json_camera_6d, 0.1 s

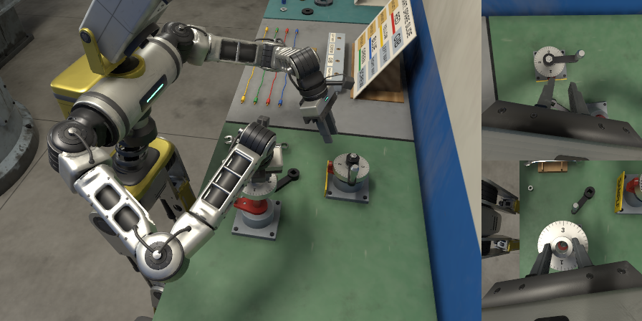R 40 39 1007, 3 38 92, 100 -6 0, 40. L 234 -68 1058, 40 77 49, -48 63 -61, 28. Base. Camera 1780, -4 -70 -71
{"right": {"position": [0.040, 0.039, 1.007], "rotation": [-0.056, -0.923, 0.381, 0.998, -0.063, -0.005], "gripper": 0.040}, "left": {"position": [0.234, -0.068, 1.058], "rotation": [0.779, -0.011, -0.627, -0.480, 0.633, -0.607], "gripper": 0.028}, "base": [0.000, 0.000, 0.000]}

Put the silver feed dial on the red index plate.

{"right": {"position": [0.040, 0.044, 1.011], "rotation": [-0.061, -0.922, 0.382, 0.998, -0.066, -0.001], "gripper": 0.001}, "left": {"position": [0.233, -0.068, 1.058], "rotation": [0.779, -0.011, -0.627, -0.480, 0.633, -0.607], "gripper": 0.028}, "base": [0.000, 0.000, 0.000]}
